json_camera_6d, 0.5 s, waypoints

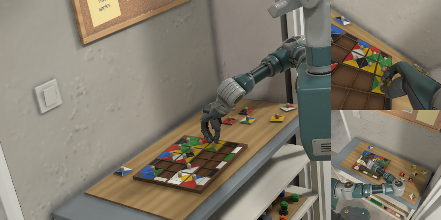R 172 104 1850, 16 92 36, -64 -19 75, 10, tips 14 34 125, 24 59 125, 6 60 125, -10 42 57, -22 41 52. Base. Camera 1691, -16 -92 -37
{"arm": {"position": [0.172, 0.104, 1.850], "rotation": [-0.754, 0.354, -0.553, -0.636, -0.185, 0.749], "gripper": 0.010, "thumb": [0.014, 0.034, 0.125], "index": [0.024, 0.059, 0.125], "middle": [0.006, 0.060, 0.125], "ring": [-0.010, 0.042, 0.057], "little": [-0.022, 0.041, 0.052]}, "base": [0.000, 0.000, 0.000]}

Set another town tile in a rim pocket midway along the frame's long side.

{"arm": {"position": [0.274, 0.016, 1.970], "rotation": [-0.918, 0.273, -0.287, -0.362, -0.284, 0.888], "gripper": 0.029, "thumb": [0.015, 0.024, 0.124], "index": [0.023, 0.068, 0.126], "middle": [0.006, 0.068, 0.126], "ring": [-0.010, 0.041, 0.063], "little": [-0.021, 0.038, 0.059]}, "base": [0.000, 0.000, 0.000]}
